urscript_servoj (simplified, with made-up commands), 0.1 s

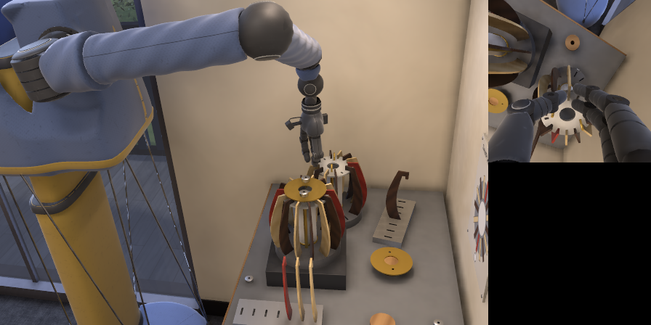R joints 101 10 -117 100 -61 6 70, 699 104 239, 0 5 -100, -34 94 5, 9, tips 0 -17 176, 15 15 178, -15 14 177. Torso joints 889. Base. Camera 780 -1311 1071, -19 84 -51, 98 16 -10
servoj([1.7596, 0.1673, -2.0369, 1.7523, -1.0590, 0.1032, 1.2297])
rq_move(240)
set_thumb([0.000, -0.017, 0.176])
set_index([0.015, 0.015, 0.178])
set_middle([-0.015, 0.014, 0.177])
set_torso([0.889])
set_base([0.000, 0.000, 0.0000])

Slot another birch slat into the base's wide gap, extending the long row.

servoj([1.8143, 0.1830, -2.0073, 1.7804, -1.0864, 0.1506, 1.2535])
rq_move(236)
set_index([0.015, 0.017, 0.178])
set_middle([-0.015, 0.016, 0.177])
set_base([0.000, 0.000, 0.0003])
